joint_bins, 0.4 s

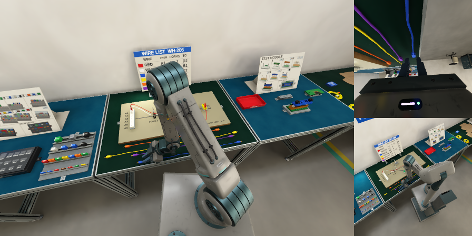R joints -39 46 -3 140 117 52 -5, 267 344 888, -17 73 -67, -97 -22 0, 19. Torso joints 600. Base. Camera 0 153 1605, 62 2 -78, 3 -100 0

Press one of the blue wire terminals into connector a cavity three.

121 139 132 119 140 127 125 34 128 128 128 128
